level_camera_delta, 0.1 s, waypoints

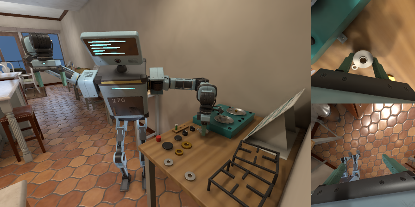R -548 147 724, 0 100 0, -100 0 -6, 110. L 278 457 727, 0 100 0, -28 0 -96, 55. Base. Camera 1343, -1 35 94, 100 2 0

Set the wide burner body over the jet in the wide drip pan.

R500500500 L510464508500500500490 B500500500
